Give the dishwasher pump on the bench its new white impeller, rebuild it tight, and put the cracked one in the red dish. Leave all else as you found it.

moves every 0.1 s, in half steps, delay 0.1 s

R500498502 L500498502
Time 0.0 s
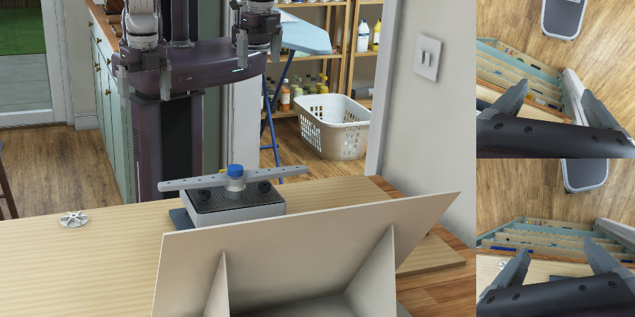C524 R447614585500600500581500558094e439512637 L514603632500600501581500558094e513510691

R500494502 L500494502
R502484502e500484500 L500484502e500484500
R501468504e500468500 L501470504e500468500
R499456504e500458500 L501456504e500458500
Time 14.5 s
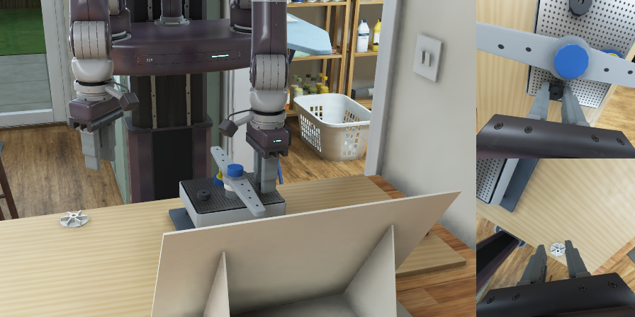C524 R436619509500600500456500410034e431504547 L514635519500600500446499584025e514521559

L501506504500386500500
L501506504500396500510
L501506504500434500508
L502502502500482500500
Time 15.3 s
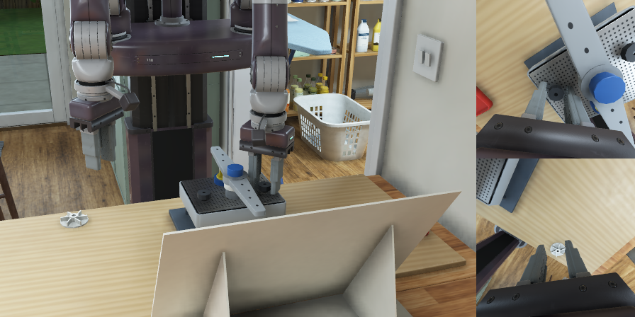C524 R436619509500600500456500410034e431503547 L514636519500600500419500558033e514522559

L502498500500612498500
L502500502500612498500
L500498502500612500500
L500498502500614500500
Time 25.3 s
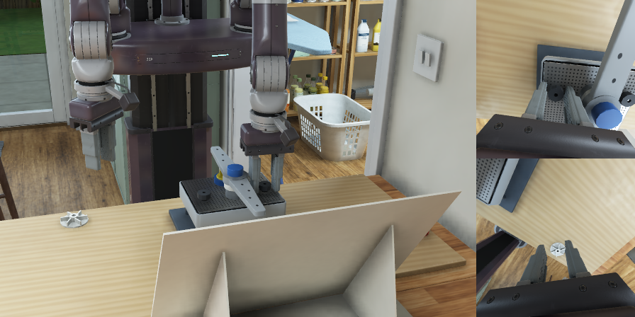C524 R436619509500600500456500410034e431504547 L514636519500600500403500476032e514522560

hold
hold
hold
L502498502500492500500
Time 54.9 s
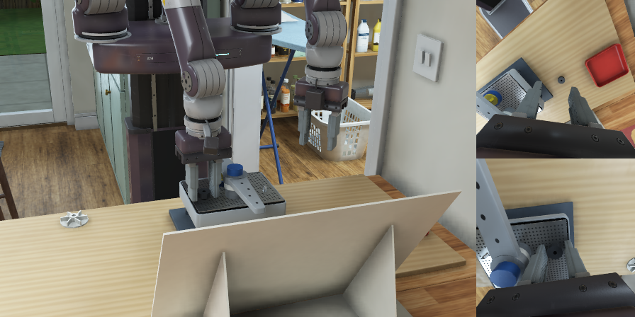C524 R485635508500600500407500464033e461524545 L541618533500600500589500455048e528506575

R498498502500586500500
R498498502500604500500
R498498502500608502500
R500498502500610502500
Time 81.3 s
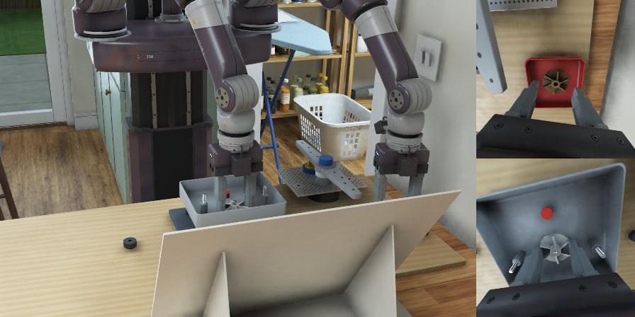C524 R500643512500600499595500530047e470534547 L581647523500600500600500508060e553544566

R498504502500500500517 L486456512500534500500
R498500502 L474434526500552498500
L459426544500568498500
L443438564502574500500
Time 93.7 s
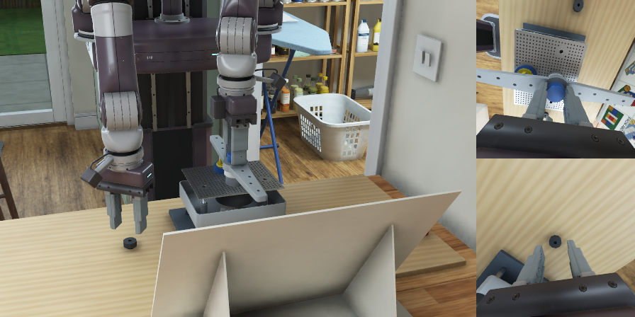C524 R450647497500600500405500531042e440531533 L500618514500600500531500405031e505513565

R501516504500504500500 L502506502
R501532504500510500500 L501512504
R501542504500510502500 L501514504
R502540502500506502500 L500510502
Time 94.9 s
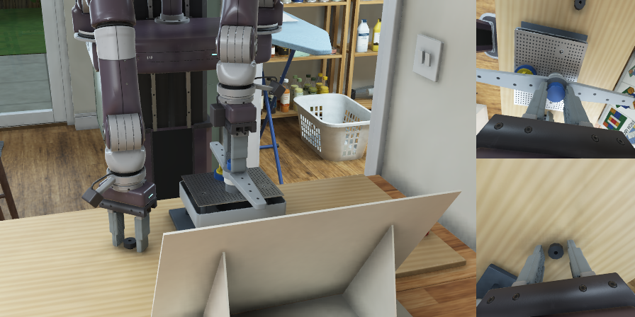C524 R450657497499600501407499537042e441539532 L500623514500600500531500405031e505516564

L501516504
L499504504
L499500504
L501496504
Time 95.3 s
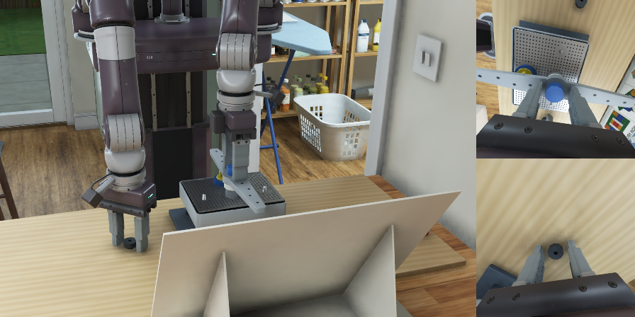C524 R450657497500600501407499537042e441539531 L500625514500600500531500405048e504518563

L502476502
L504458503500496500494
L513466506500474500500
L527484508500446500500
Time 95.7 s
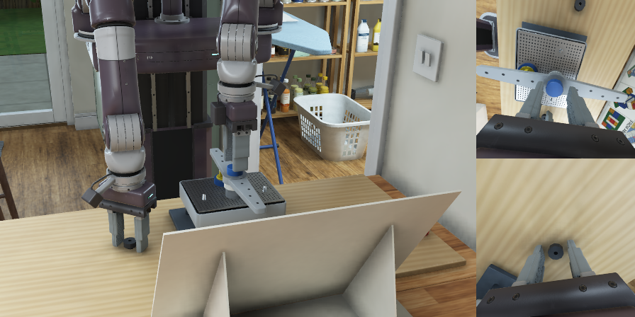C524 R450657497500600501407499537042e441539531 L501620514500600500539500408042e505514565

L541496508500418500500
R502498502500500500460 L549498510500400500500
R502498502500500500460 L551500510500394502500
R500498502498502500475 L551502510500392502500
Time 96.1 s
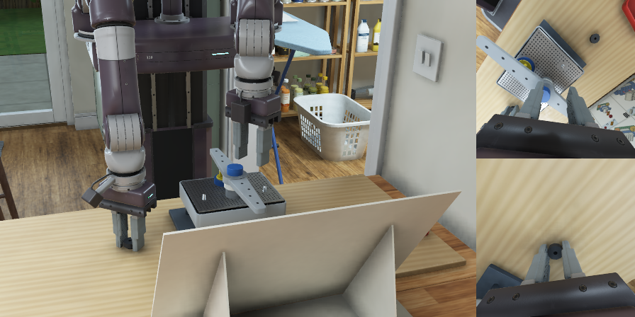C524 R450657497500600501407499537025e441539531 L512620516500600500593500462042e511513566

L551506510500390500500
R500494502500500500500 L549512512500392500500
R500480502 L547518511500392500500
R504462503500498500500 L545522509500392500500
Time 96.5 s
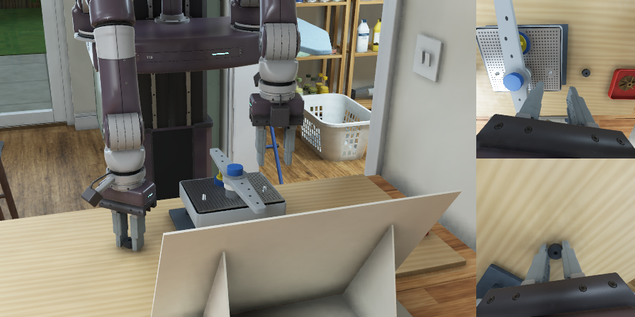C524 R450655497500600500407500538025e441538532 L521622518500600501595500531042e517514566

R513450506500490500500 L545526509500390500500
R527444510500480500500 L545526511500392500500
R544432517502466500500 L543526509498392500500
R559424521502454500500 L541530508498392500500
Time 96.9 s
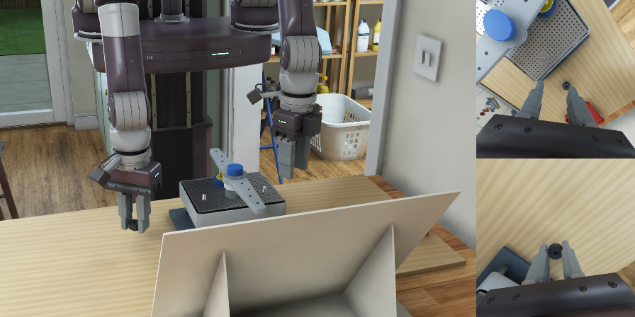C524 R456643499500600500403500524025e444528536 L530628519500600501543499590042e523518564

R569426523500448500500 L537532508500392500500
R577434526500448498500 L531536509500392500500
R587458528502446498500 L527540506498390500500
R590482530502448500500 L523544506498392500500
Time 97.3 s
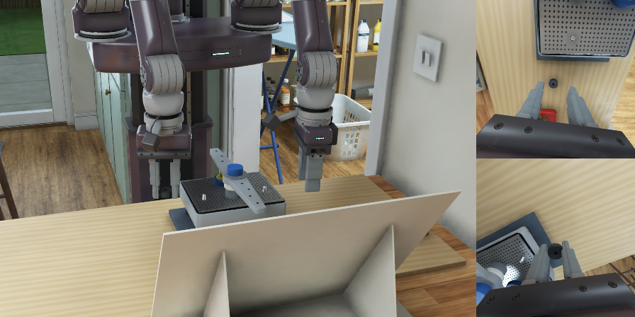C524 R475630505499600500402499480025e453518543 L538638520499600500455499589042e528524563

R579496527502458500500 L523546506500392500500
R560500519500470498500 L521544505500396500500
R531502511500484498500 L518534503498412500500
L512524504498436500500
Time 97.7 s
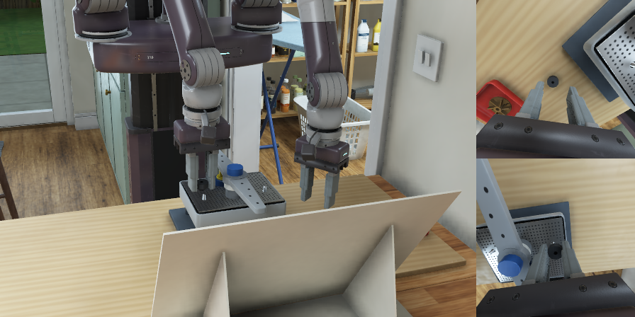C524 R485630508499600500407499463025e460520546 L542646521499600500411499545042e531532561

L504512503498466500500
hold
hold
R500498502 L500496502500500498500
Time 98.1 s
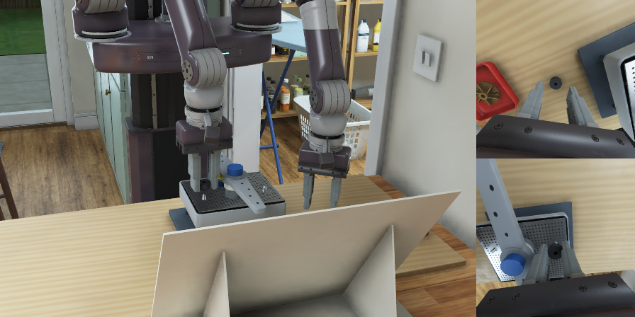C524 R485630508500600500407500462025e460520546 L543648521499600500405499530042e532533561

hold
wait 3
R498498502 L498498502
R496498501 L496498501
hold
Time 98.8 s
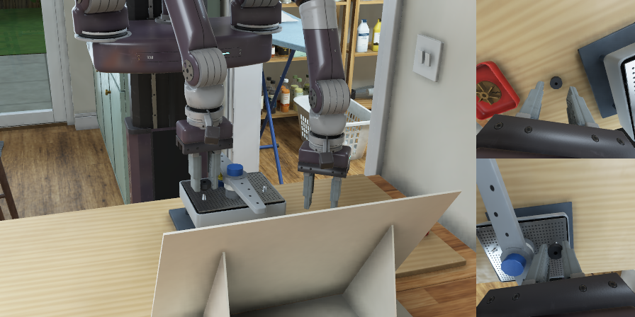C524 R485630508500600500407500463025e460520546 L543647521500600500405500530042e531533561

hold
hold
R500508502 L500522502500516500500
R500514502 L500542502500530500500
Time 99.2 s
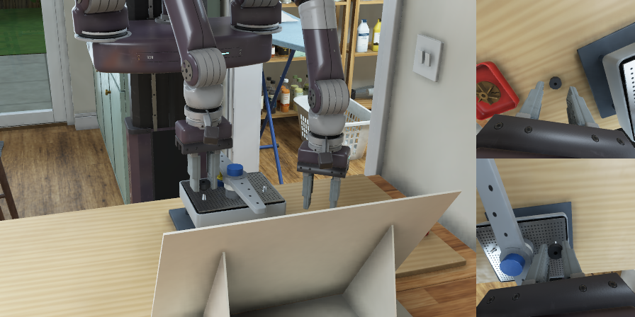C524 R485631508500600500407500463025e460521546 L543649521500600500406500534042e532535560

R500516502 L500546502500522500500
R500512502 L498534500
L498520502
R498500502
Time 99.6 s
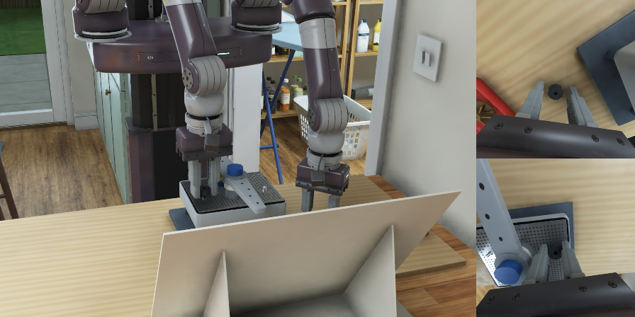C524 R485634508499600500407500463025e461523545 L543657521500600500410499543042e532542559

L499500504
hold
hold
hold
R498504502 L498498500500500500460
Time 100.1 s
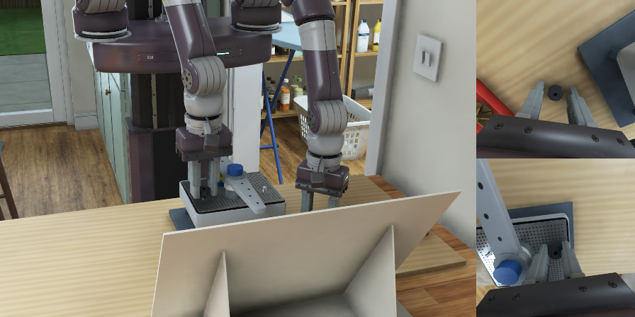C524 R485634508499600500407500463025e460523545 L543658521500600500410500543042e532542559

R498510502500506500500 L498498502500500500460
R498508502500544500500 L498498502500500500476
R498502502498582500500 L500494502
R498502502498602500500 L498480502
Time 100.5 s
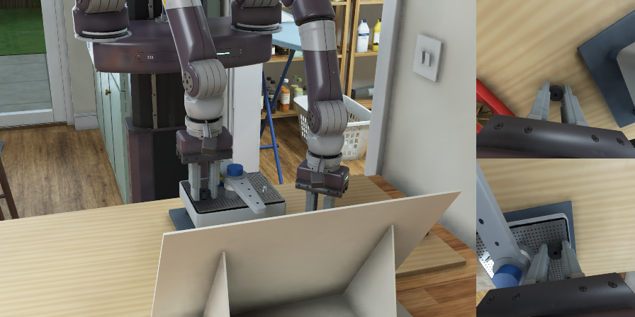C524 R485635508500600501401500483024e461524544 L543658521500600500410499543023e532542559

R498502502500606500500 L497460504
R498502502500608500500 L496438515500492500500
R496502501500606502500 L495422530500482500500
R496502501500606502500 L494412541500474500500
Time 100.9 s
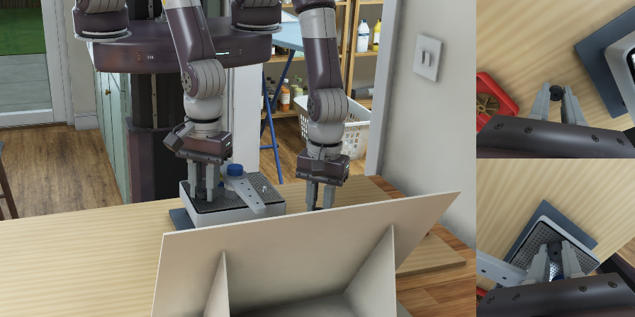C524 R485635508500600500418500557024e461524544 L542648523500600499408500539023e531530562

R496502501500608500500 L493412547502470500500
R496502501500608500500 L494428541502474500500
R496502501500606502500 L493448529502482500500
R496502501500606502500 L496470515502490500500
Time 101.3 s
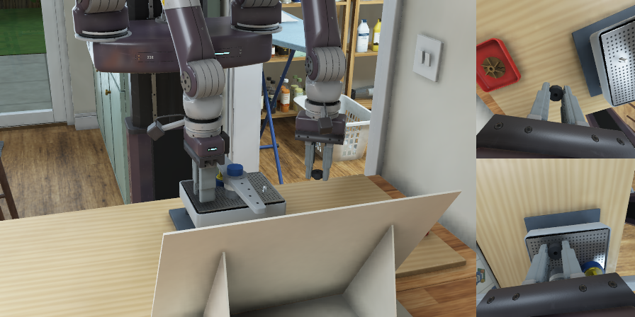C524 R485635508501600500482500598024e460524544 L541632532500600499402500522023e530515570

R496502501500606502500
R496502501500608502500
R496502501500606502500
R496502501500606500500
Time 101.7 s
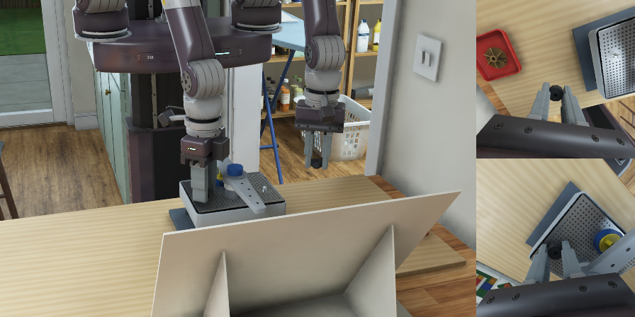C524 R485635508501600500557500582024e460524544 L541629533500600500402500519023e530514570

R496502501500606500500
R495500503500606502500
R495500503500606502500 L498498502
R495500503500606502500
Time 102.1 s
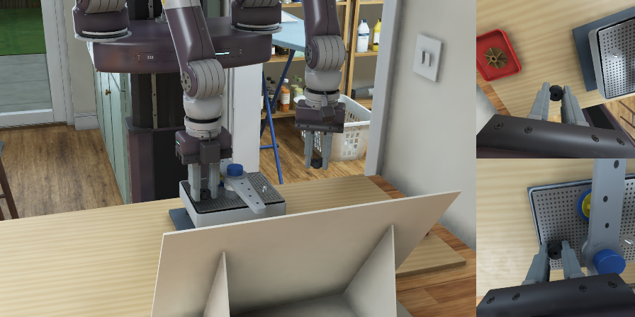C524 R485635508501600500598499519024e460524545 L541629533500600500402500519023e530514570

R495500503500606502500
R495500503500604502500
R495500503500604502500
R495500503500606500500
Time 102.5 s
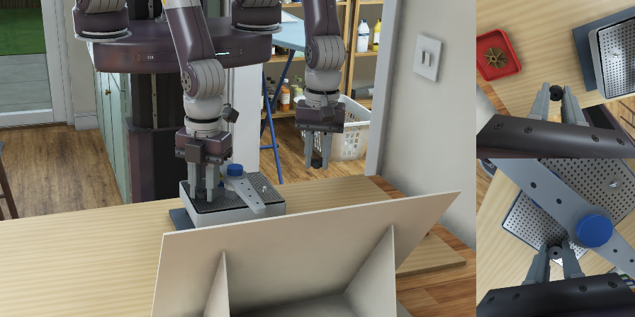C524 R485635508500600499583499444024e461524545 L541629533500600500402500519023e530514570

R497500504500604500500
R497500504502606500500
R497500504500606500500
R497500504500608500500
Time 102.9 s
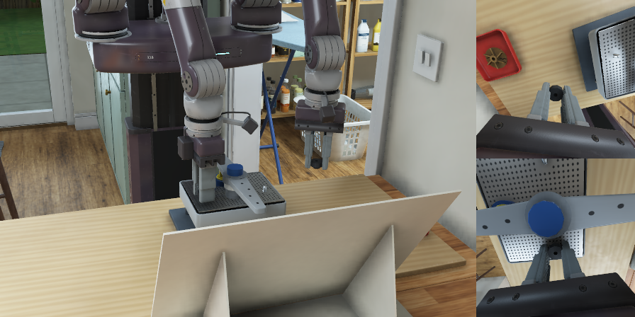C524 R485635508500600499519499402024e461524545 L541629533500600500402500519023e530514570

R497500504502606500500
R498500502502606500500
R498500502500598502510
R498498502500560500508
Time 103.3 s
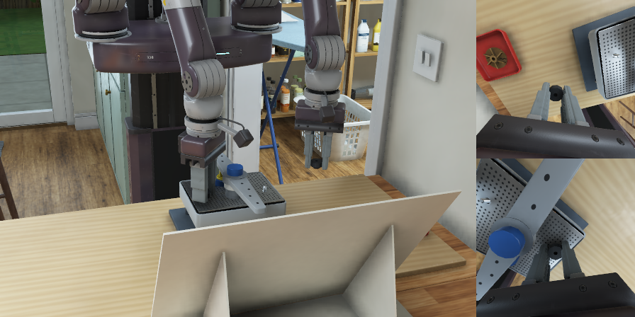C524 R485635508500600500444500417027e461524545 L541629533500600500402500519023e530514570

R498498502500522500500
hold
R500498502500492500500
R500496502500452500500
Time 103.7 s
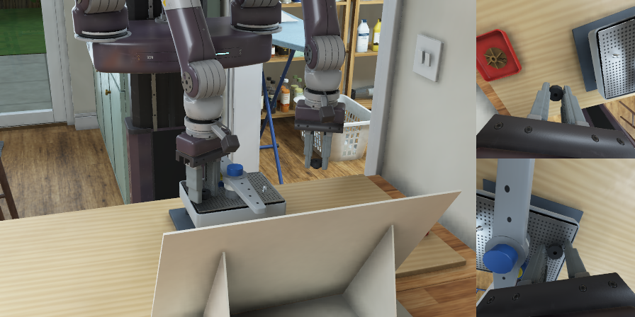C524 R485635508499600500432500427032e461524545 L541629533500600500402500519023e530514570

R498496502500412500500
R498498502500392498500
R498500502500388498500
R498498502500386500500
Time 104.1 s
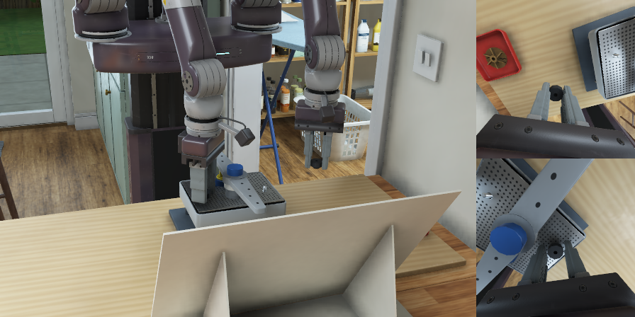C524 R485635508500600500487500401032e460524545 L541629533500600500402500519023e530514570

R500498502500386500500
R500498502500386500500
R500498502500388500500
R498498502502388500500
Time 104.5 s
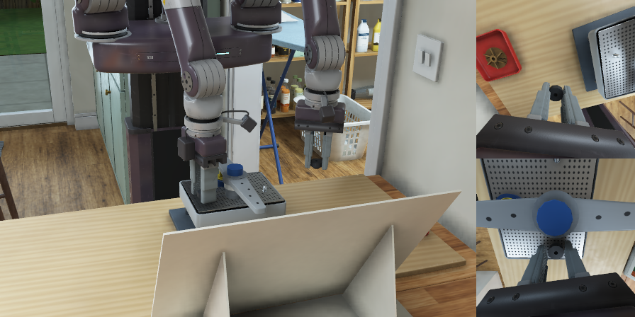C524 R485635508500600499566500425032e461524545 L541629533500600500402500519023e530514570

R498498502502388500500
R498498502500386498500
R500498502500386498500
R500500502500386500500
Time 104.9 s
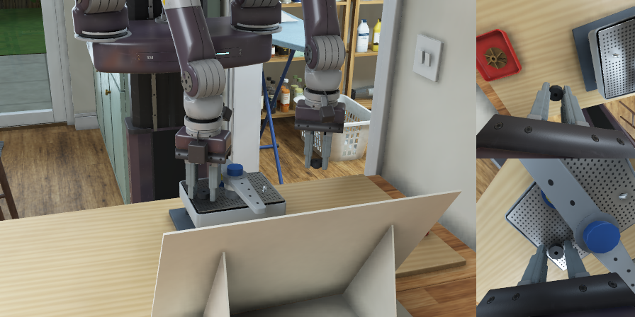C524 R485635508500600500600500498032e460524545 L541629533500600500402500519023e530514570

R500498502500388500500
R498498502500388500500
R498498502500388500500
R498498502500388500500
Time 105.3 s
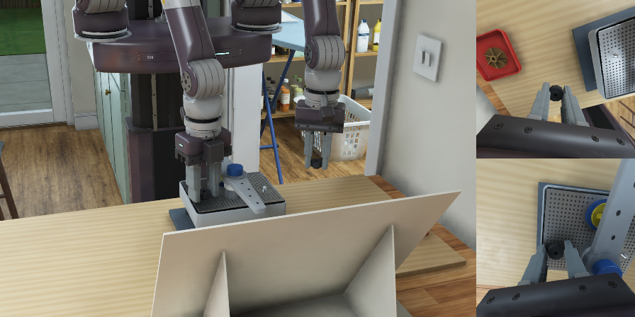C524 R485635508500600500568500573032e460524545 L541629533500600500402500519023e530514570

R500498502500388500500
R500498502500386498500
R498500502500388498500
R498498502500386500500
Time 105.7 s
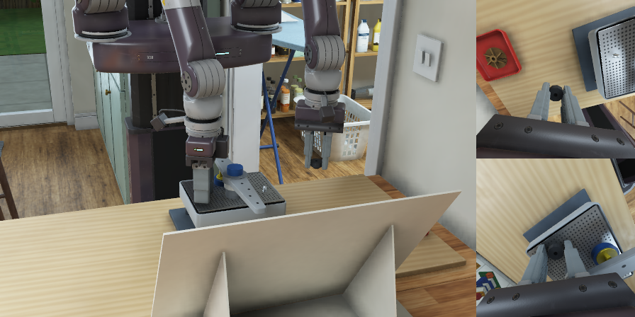C524 R485635508501600500491500600032e460524545 L541629533500600500402500519023e530514570

R498498502500388500500
R500498502500388500500
R498498502500386500500
R498498502500388498500
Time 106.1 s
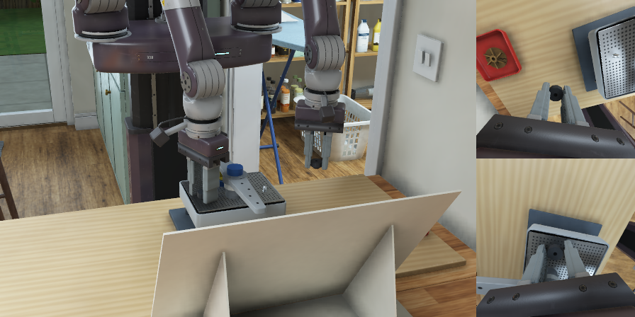C524 R485635508500600501420499560032e461524545 L541629533500600500402500519023e530514570

R500498502500388498500
R500498502500388498500
R498498502500394500500
R498498502498434500500
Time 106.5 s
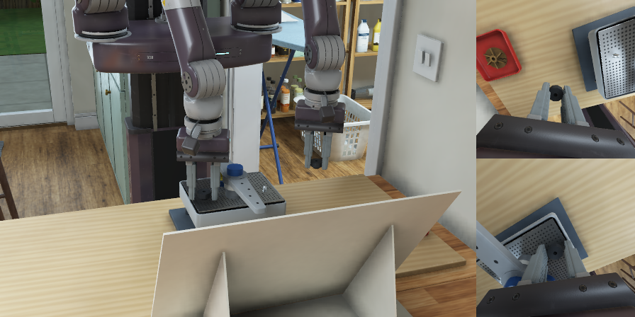C524 R485635508500600501402500482032e461524545 L541629533500600500402500519023e530514570

R500498502498476500500
hold
hold
R498498502500500500468
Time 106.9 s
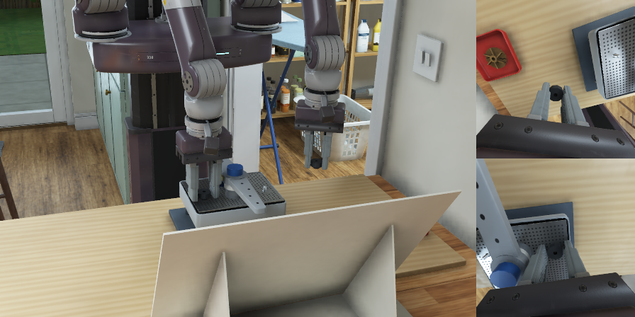C524 R485635508499600500407499463032e461524545 L541629533500600500402500519023e530514570

hold
hold
hold
R498498502500508500500
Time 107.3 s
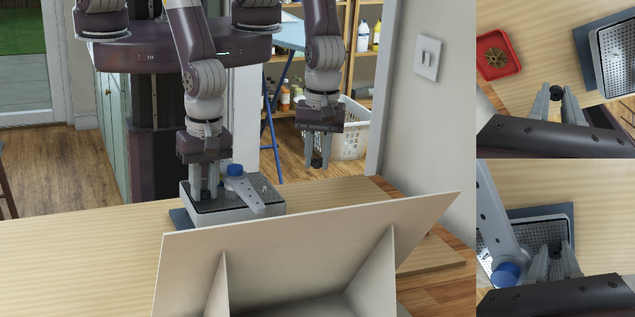C524 R485635508499600500407499462023e461524545 L541629533500600500402500519023e530514570

R498498502500544500500
R498500502500582500500
R498500502500602500500
R498500502500606500500
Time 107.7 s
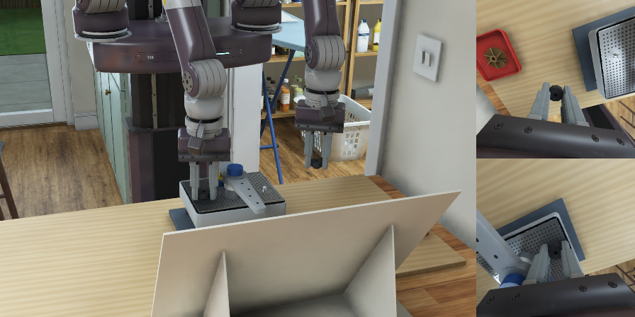C524 R485635508500600500401500512023e461524545 L541629533500600500402500519023e530514570

R498500502500606500500
R498500502500606500500
R498500502500604500500
R498500502500604500500
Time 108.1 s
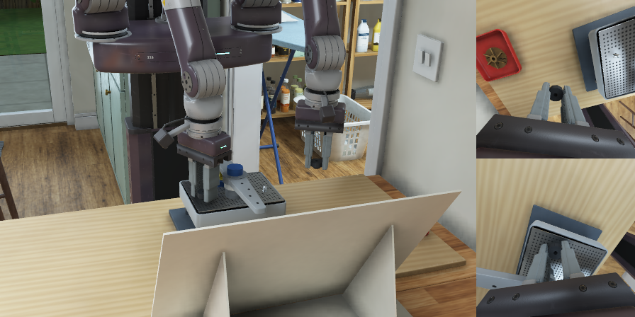C524 R485635508500600500439500579023e460524545 L541629533500600500402500519023e530514570

R498500502500604502500
R498500502500606502500
R498500502500604502500
R498500502500606502500
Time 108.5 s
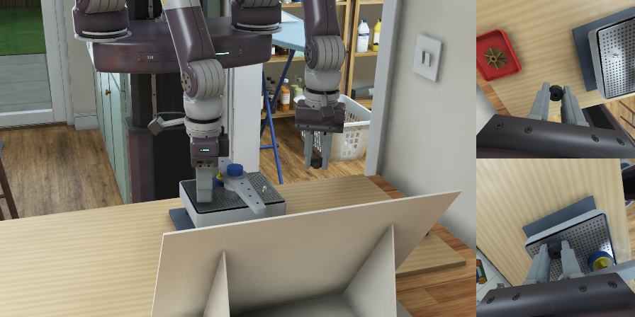C524 R485635508501600500521500598023e460524545 L541629533500600500402500519023e530514570

R498500502500606502500
R498500502500604502500
R498500502500606502500
R498500502500606502500
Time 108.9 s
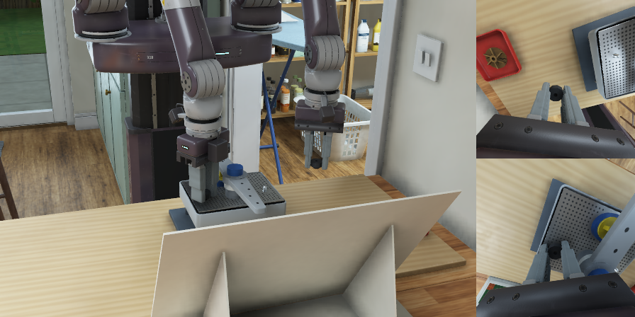C524 R485635508501600500579500562023e460524545 L541629533500600500402500519023e530514570

R498500502500604502500
R497500504500604502500
R497500504500604502500
R497500504500606502500
